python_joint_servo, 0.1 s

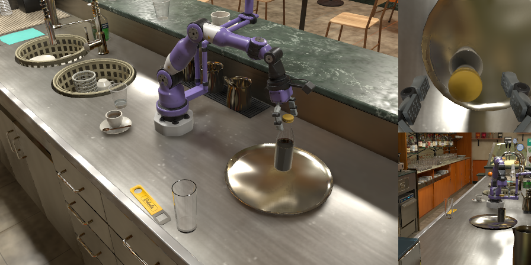R joints -12 29 72 0 61 0, 438 89 173, 30 6 -95, 20 -98 0, 82. Camera 998 -745 820, -62 54 -57, 67 74 -3
arm.servo_j([-0.201, 0.514, 1.254, -0.001, 1.066, 0.003])
arm.gripper.move(0.082)

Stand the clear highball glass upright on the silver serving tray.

arm.servo_j([-0.200, 0.482, 1.234, -0.002, 1.118, 0.003])
